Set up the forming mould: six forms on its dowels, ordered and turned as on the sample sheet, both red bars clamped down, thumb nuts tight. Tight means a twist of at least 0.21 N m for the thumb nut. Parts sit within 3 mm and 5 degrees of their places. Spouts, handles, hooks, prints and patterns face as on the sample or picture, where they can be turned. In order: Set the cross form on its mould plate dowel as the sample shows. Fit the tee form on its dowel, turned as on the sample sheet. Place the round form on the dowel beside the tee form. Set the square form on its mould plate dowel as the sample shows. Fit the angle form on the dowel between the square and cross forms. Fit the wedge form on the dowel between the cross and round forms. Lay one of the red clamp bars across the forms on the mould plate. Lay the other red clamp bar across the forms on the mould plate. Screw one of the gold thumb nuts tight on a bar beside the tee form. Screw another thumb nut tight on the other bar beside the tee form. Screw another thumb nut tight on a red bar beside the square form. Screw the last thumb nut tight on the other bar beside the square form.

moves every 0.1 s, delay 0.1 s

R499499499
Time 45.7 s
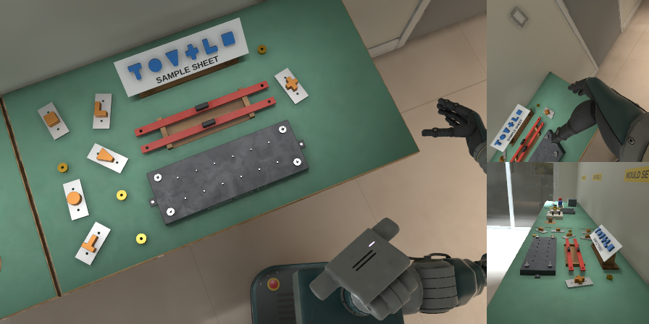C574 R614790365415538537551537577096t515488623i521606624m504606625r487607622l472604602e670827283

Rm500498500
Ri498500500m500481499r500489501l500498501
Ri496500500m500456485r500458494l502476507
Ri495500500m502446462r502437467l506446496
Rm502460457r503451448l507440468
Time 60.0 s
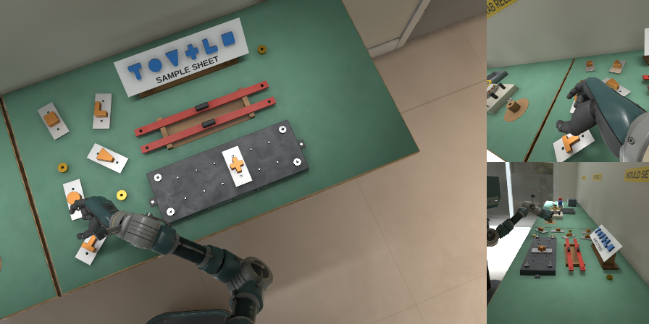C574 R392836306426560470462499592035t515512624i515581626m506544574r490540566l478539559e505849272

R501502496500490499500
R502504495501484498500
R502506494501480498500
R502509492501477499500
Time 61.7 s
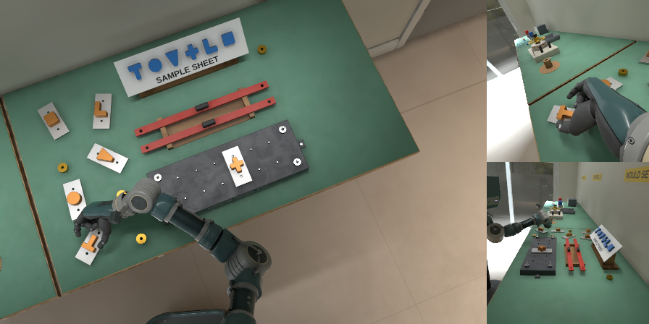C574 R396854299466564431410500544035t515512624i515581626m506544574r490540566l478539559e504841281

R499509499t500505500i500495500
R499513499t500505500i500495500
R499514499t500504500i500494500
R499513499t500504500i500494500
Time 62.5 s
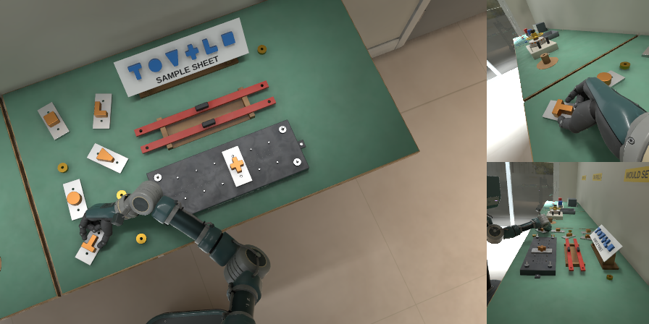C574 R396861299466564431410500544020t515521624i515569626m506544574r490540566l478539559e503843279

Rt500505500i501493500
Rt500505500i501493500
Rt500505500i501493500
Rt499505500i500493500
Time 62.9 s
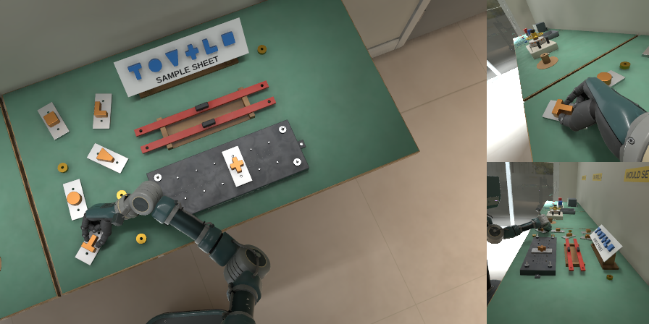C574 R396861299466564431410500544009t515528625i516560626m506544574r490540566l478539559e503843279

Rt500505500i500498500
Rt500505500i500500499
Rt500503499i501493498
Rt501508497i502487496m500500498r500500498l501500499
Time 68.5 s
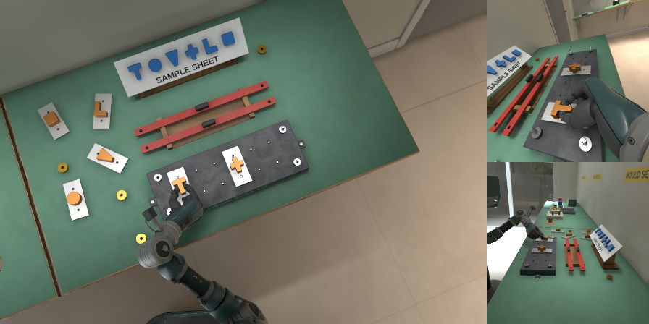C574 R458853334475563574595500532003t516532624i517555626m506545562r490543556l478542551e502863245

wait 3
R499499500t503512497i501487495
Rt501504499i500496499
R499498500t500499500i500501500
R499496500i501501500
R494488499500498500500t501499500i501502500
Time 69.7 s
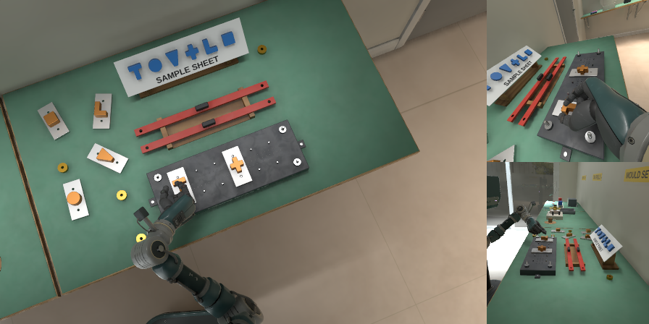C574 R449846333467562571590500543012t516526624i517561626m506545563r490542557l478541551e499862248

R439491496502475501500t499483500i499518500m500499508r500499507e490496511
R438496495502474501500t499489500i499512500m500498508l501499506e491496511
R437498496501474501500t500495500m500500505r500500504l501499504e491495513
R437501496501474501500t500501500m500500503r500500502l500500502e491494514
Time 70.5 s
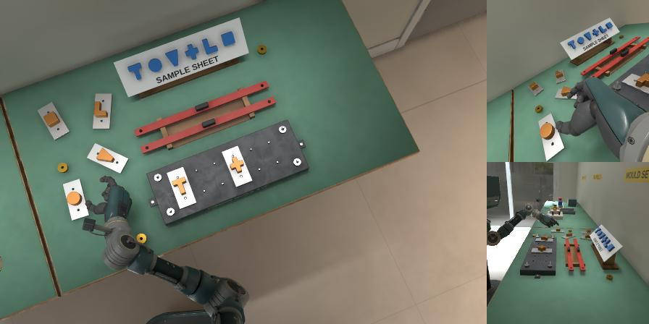C574 R398845328426559533541500591037t515511624i515582625m506543574r490540566l478539559e490857259

R457515498500482501500e493492512
R473518498501488501500e497496505
R486518498500494501500
R496513499
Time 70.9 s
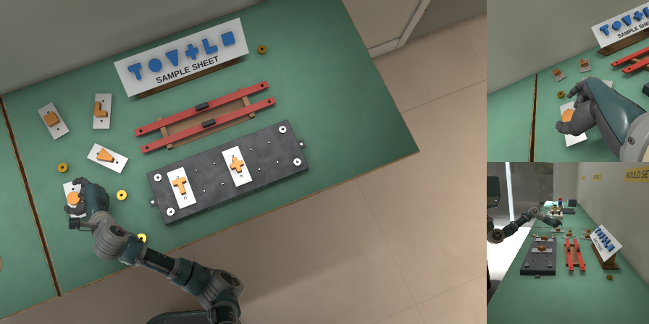C574 R382851327420557516520500598037t515511624i515582625m506543574r490541566l478539559e487854264

hold
hold
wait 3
R499504499t500505500i500495500
R499509500
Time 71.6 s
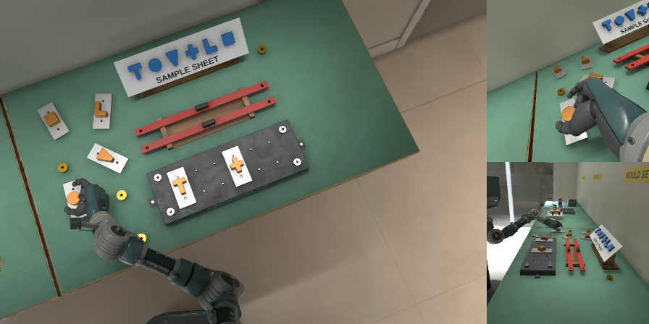C574 R382853327419557515519501598037t515511624i515582625m506543574r490541566l478539559e487855263

R499513500500499500500i500495500
R499514500t500504500i500495500
R500513499i500495500
R500510499t500504500i500495500
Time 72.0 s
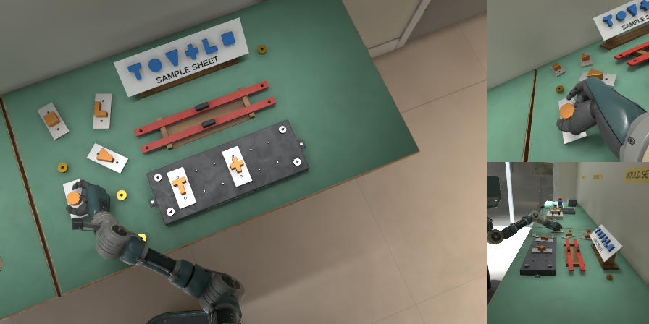C574 R381858327419557514518501598028t515516624i515575625m506543574r490541566l478539559e488856261

R500505499t500504500i500495500
R499502499t500504500i500495500
Rt500504500i500498500
Rt500504500i500500499
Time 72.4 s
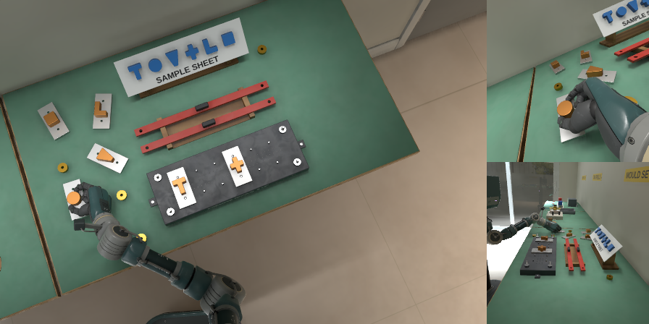C574 R381861327419557515518500598022t515520624i515571626m506543574r490541566l478539559e488856261

Rt500503499i500495499
Rt500509498i501488498m500500498r500500498l501500498
Rt501514497i502482496m500500497r500500497
Rt501515497m500500497r500500497l501500497
R500497499t501516497m500500497r500500497
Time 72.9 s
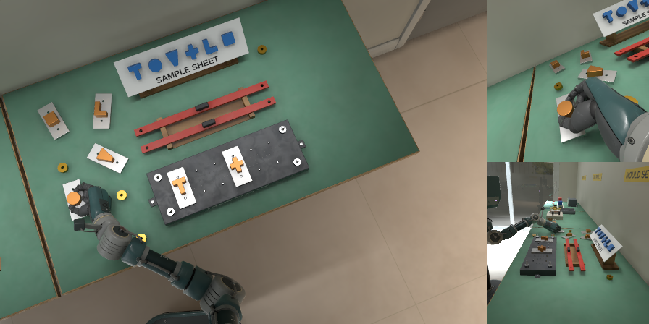C574 R381861327419557515518501598019t515522624i515569625m506543572r490540564l479539558e488856261

R503487499m500500497r500500497l501500498e503496507
R508475500i502484496m500500497r500500497l500500498e507494512
R525467503m500500497r500500497l500500498e520493513
R542466505501499500500e534493512
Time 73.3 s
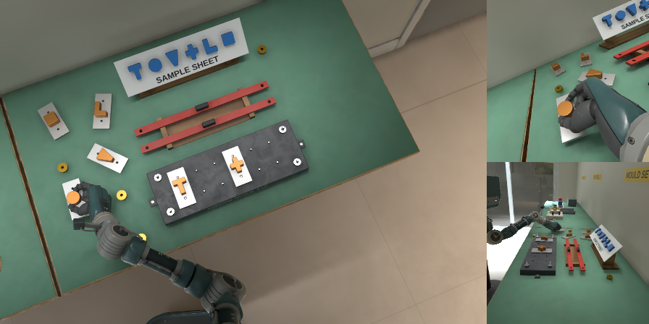C574 R384855327419557515518501598019t514522624i515569625m506543568r490540560l479540555e491855264

R557470507m500500497r500501497l500501498e548492509
R562476507500499500500e554490506
R565481508500499500500e558488502
R565485508500498500500t503516496m500501498r500501499l500501499e560484498
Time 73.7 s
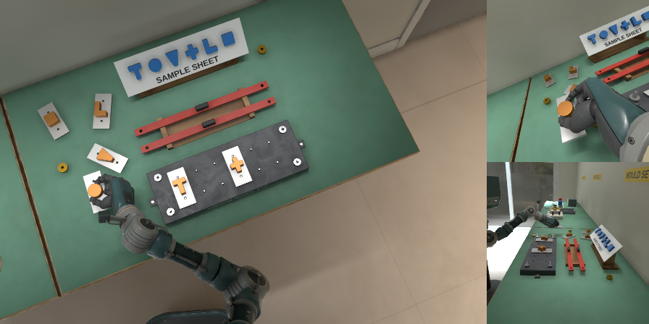C574 R407843331419557514517500598019t514522624i515569625m506543565r490541557l479540552e512851267

R565489508e562481493
R565491508500498500500e562476488
R565495508m500501499r499501499l500501499e561473483
R565497508501499500500e559469480
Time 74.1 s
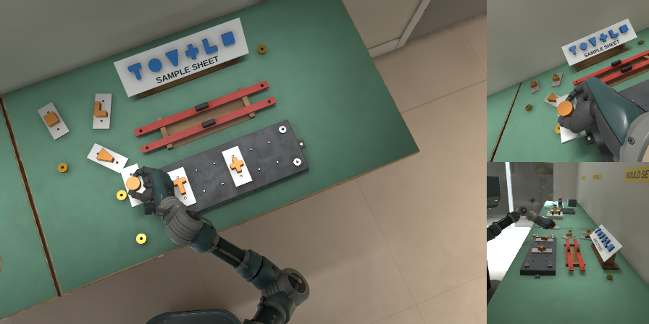C574 R431840334419557512515500599019t515522624i515569625m506544563r490542557l478541552e531845264

R565502508500499500500
R563506507500498500500
R555512507
R544517506
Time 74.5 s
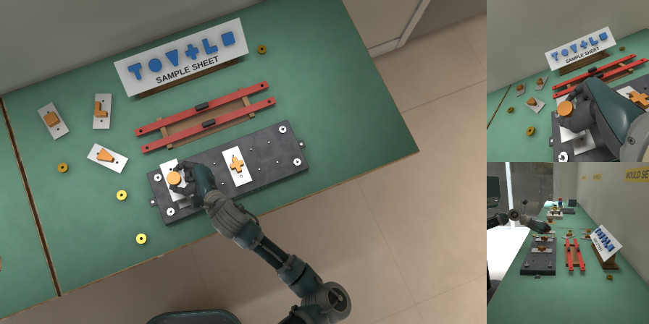C574 R461841339419557511513500599020t515522624i515569625m506545562r490542556l478542551e558828252

R526520503
R511520501
R502513499
R500505499500500499500
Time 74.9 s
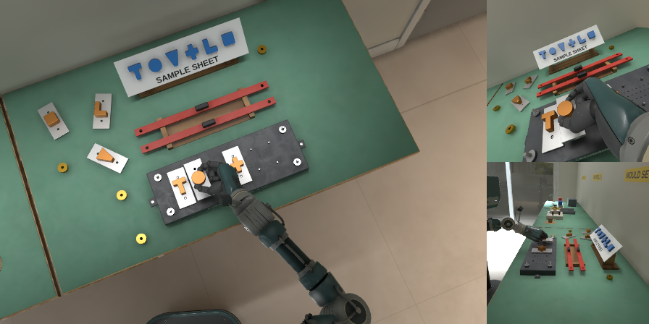C574 R471849340418557511513500599020t515522624i515569625m506545562r490542556l478542551e561826249

hold
hold
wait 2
R499500500
R499501501500501500500
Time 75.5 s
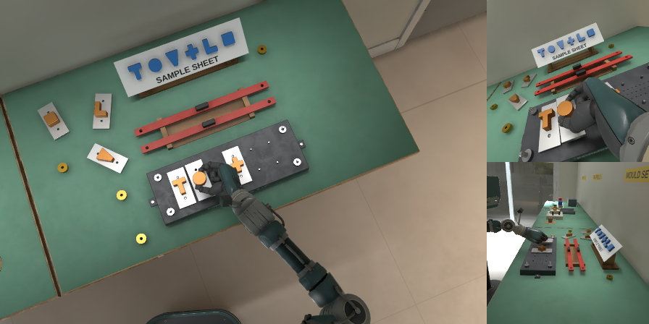C574 R471850340419558510513500599020t515522624i515569625m506545562r490542556l478542551e561826249

R499502501
R499503500
R499504499
R499505499
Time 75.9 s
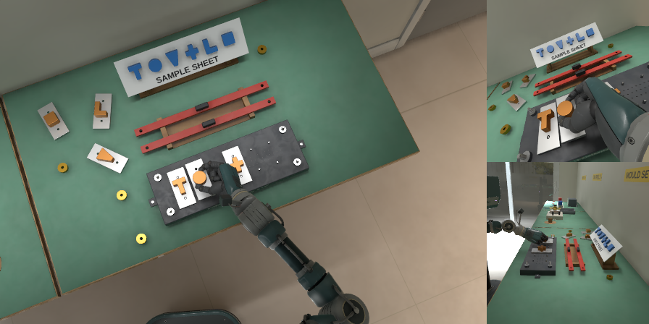C574 R471851341419558511514500599020t515522624i515569625m506545562r490542556l478542551e561827249

R499504499
R499505499t501516497r500501500
R499505499
R499505499
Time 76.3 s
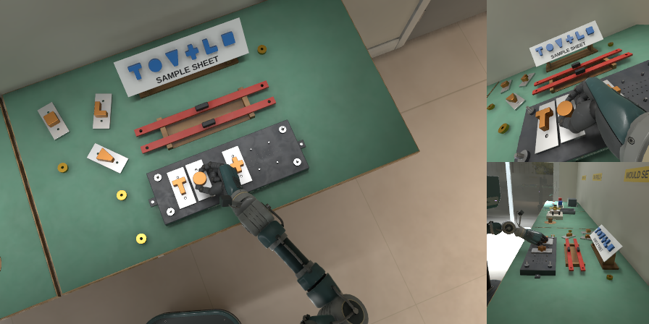C574 R471853341419557511514500599020t515522624i515569625m506545562r490543556l478542551e560828248

R499504499
hold
R499499499
hold
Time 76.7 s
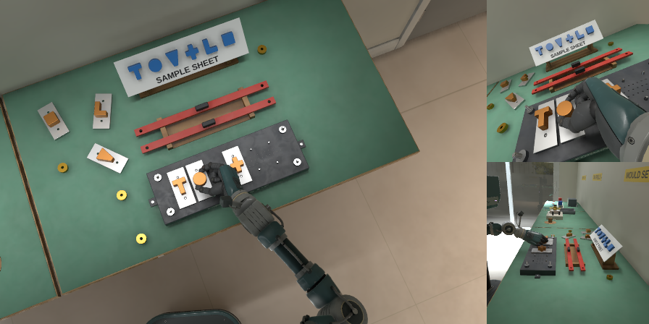C574 R471854341419557511514500599020t516522624i515569625m506545562r490543556l478542551e560828248

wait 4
Rt500508498i501492498
R498498499t500499500i500499500
Ri500501500
R499495499t500499500i500502500
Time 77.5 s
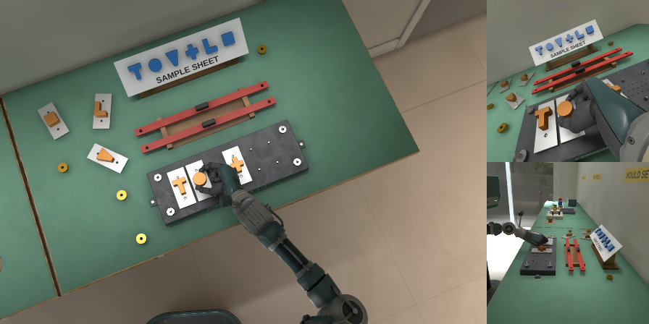C574 R471854341419558511514500599022t515521624i515569625m506545562r490543556l478542551e560828248

R499489498t500499500i500502500
R499481499t500498500i500502500
R499474499t500493500i500508500m500499504r500498503l501498502
R499469499i500509500m500498507r500499503l500499502
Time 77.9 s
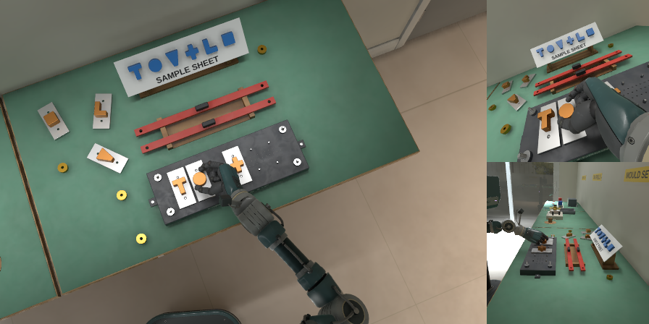C574 R471850341419557511514500599025t515519625i515572625m506545562r490543556l478542551e561827249

R499470498m500499508r500498507l500499504
R499475498m500500506l500499503
R499486499m500500505r500500504l501498504
R499494499r500500502l501499503
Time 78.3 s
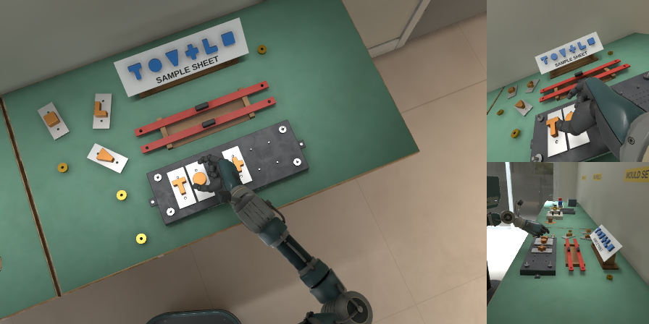C574 R471838341419558511514500599034t515513625i515580625m506544571r490541563l478540555e562823251

Rr500500502l501499504
Rl500500502
B501501500
B505507500
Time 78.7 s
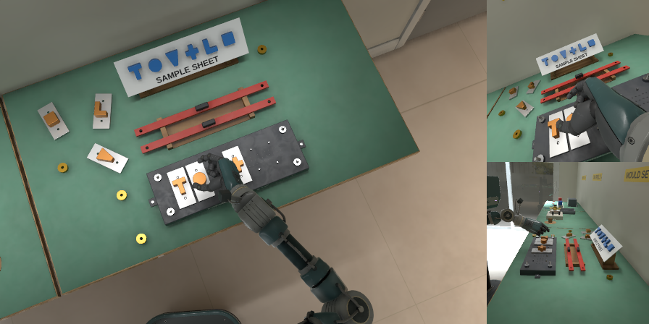C574 R471837341419557511514500599035t515512624i515580625m506543574r490541565l478539559e562822251

R498500499r500499501l501500501 B514517500
B524530500
B532541501
B537548501
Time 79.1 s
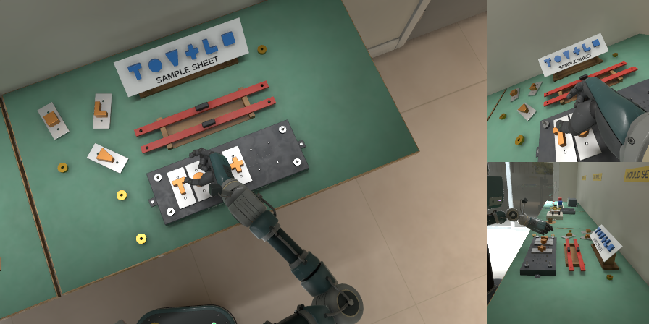C574 R463837346419557511514500599035t515512624i515580625m506543574r490540566l479539560e556823256

B538549501
B535545501
B529538501
B522527500
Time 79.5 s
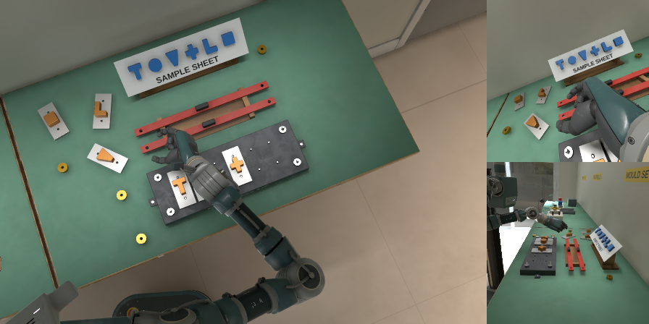C574 R440837361419558511514501599035t515512624i515580625m506543574r490540566l479539560e535823270

B512515500
hold
hold
hold
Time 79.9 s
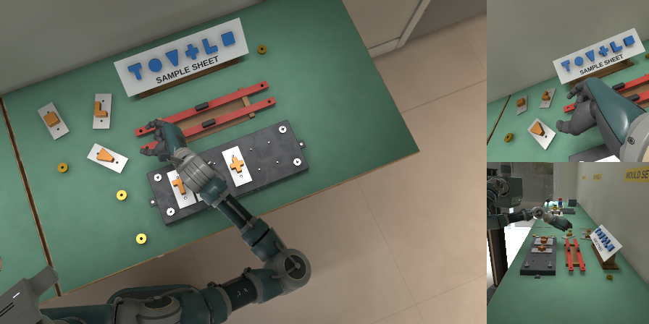C574 R435837364419557511513500599035t515512624i515580625m506543574r490540566l479539560e528822275

hold
hold
hold
hold
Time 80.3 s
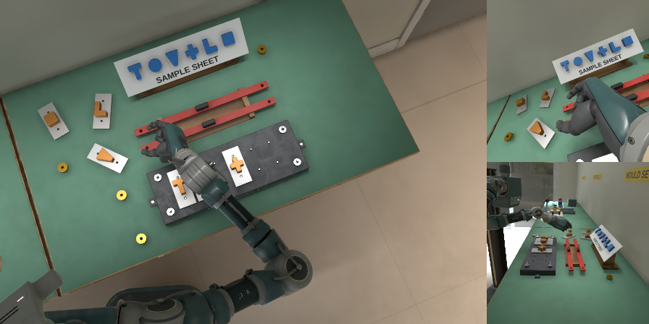C574 R435837364419558511513500599035t515512624i515580625m506543574r490540566l479539560e527823275

hold
hold
R488500503500497499500
R475501508500493497500
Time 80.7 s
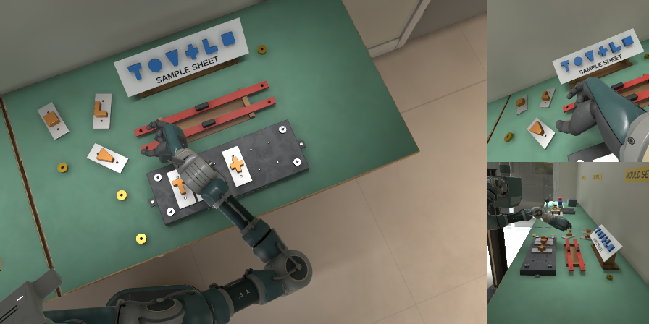C574 R435837364419558511513500599035t515512624i515580625m506543574r490540566l479539560e527822275

R459502514500489495500
R449502518500486494500
R441503520500484494500
R439504520501484493500
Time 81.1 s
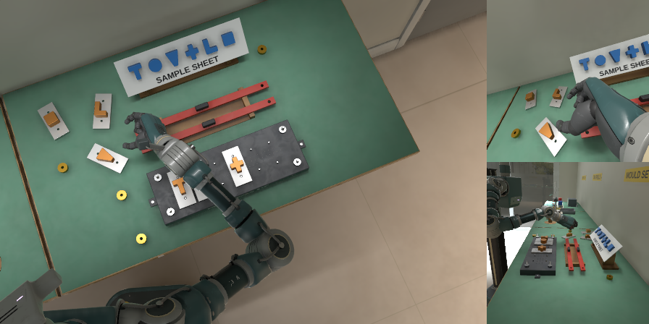C574 R415839371423564495493500600035t515512624i515580625m506543574r490540566l479539560e512827293

R438505520501484493500
R438505520501484493500
R438507520502484493500
R438508519503484494500
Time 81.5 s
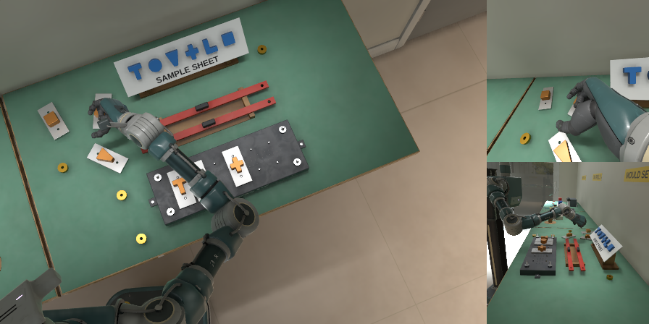C574 R393841378431570480473501596035t515512624i515580625m506543574r490540566l479539560e495826307

R439510519503484494500
R441512519503484494500
R449515516503487495500
R459517512503490496500
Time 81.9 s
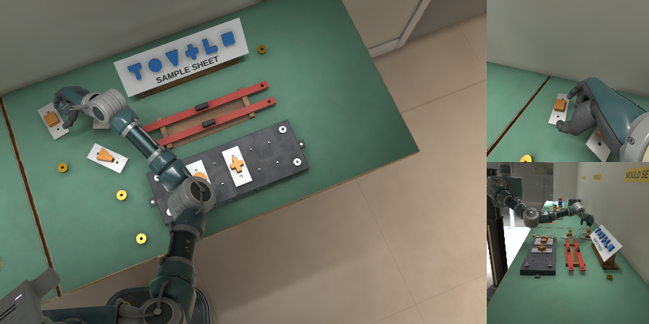C574 R366847386445577468450500586035t515512624i515580625m506543574r490540566l479539560e461819320

R475519507502494498500
R487518504501497499500
R497513501
hold
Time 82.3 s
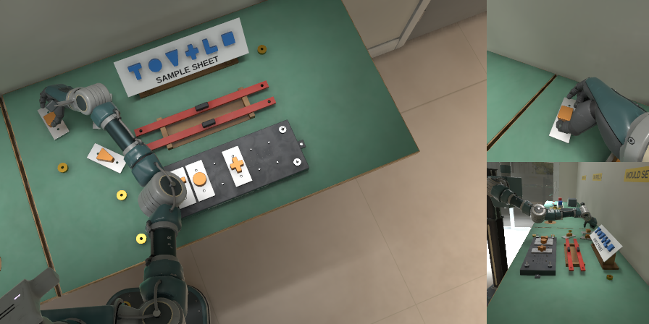C574 R359854388449579465444500583035t515512624i515580625m506543574r490540566l479539560e449817321

hold
hold
hold
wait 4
R499504498t500505500i500495500
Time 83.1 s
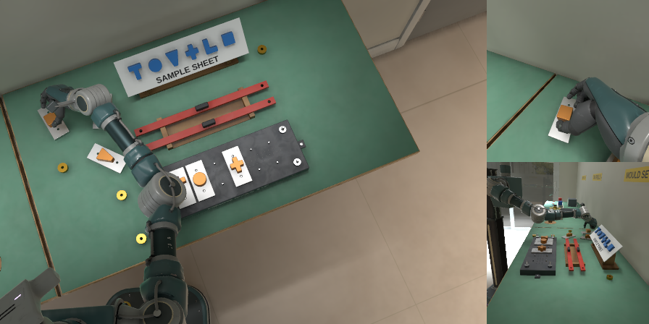C574 R360854389449579466445500583035t515512624i515580625m506543574r490540566l479539560e450817321

R498509498
R498513498t500505500i500495500
R499514499t500504500i500495500
R499513499500501500500t500504500i500494500
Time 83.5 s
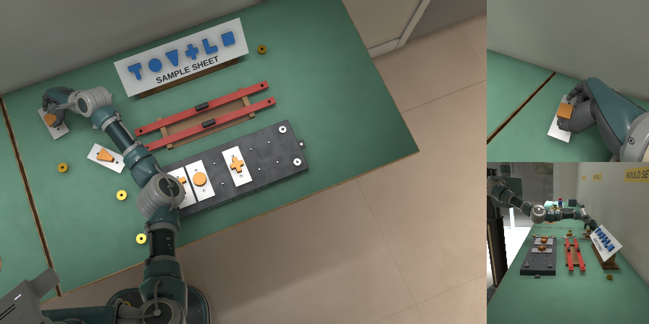C574 R359858388449579466445500583027t515517625i515575625m506543574r490540566l479539560e449818320

R499509498t500504500i500494500
R500505498t500504500i500494500
Rt500505500i500494500
Rt500505500i500499500
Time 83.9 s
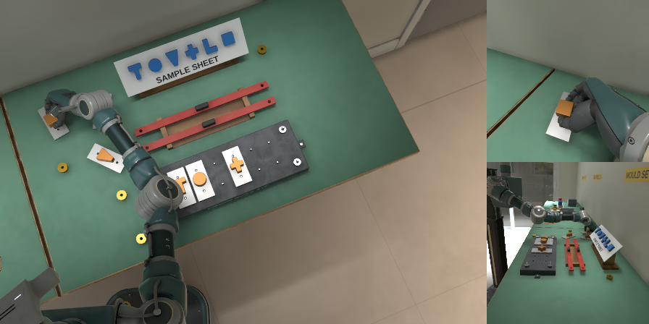C574 R359862388448579466445500584019t515522625i515568626m507543574r490540566l479539560e448820319

Rt500503499i501495499
Rt500509498i501489497m500500498r500501498l500500498
R499500499t501514496i502483495m500500497r500500497l500500497
Rt501516496i502483495m500500497r500500497l501500497
Rt501517496m500500497r500500497l501501497
R501497498m500500497r500500497
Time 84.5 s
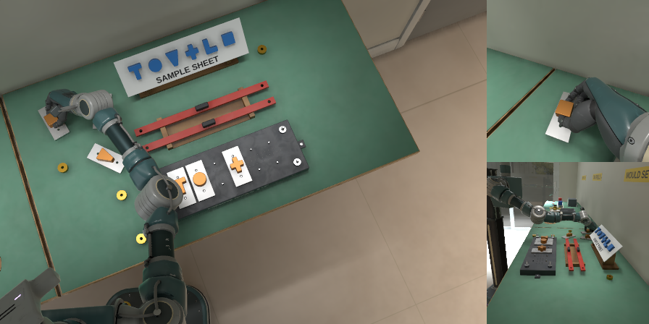C574 R359862388448579466445500584017t515523624i515567625m507544571r490540564l479539557e448820319

R504488498m500500497r500500497l500500498e509495504
R511477497m500500497r500500497l500500498e519494505
R529470494501501500500
R548471491m500500497r500501497l500501498
